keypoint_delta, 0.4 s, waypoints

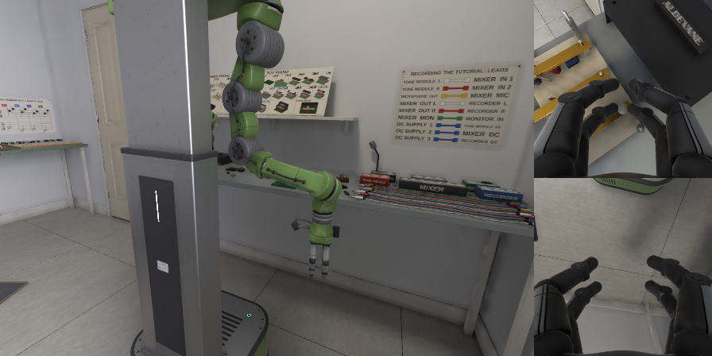R 170 447 682, 0 100 0, 23 0 97, 60, tips 18 -38 147, 18 38 147, -18 38 147, -18 -38 147. L -398 227 1581, -28 82 50, 88 0 48, 9, tips 18 13 147, 18 -13 147, -18 -13 146, -18 13 147. Base. Camera 1107, 1 24 97, 100 -2 0

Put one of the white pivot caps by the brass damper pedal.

R500500500t500500500i500500500m500500500r500500500 L501515499503500503495500498t500500500i500500500m500507497r500493498 B500500500
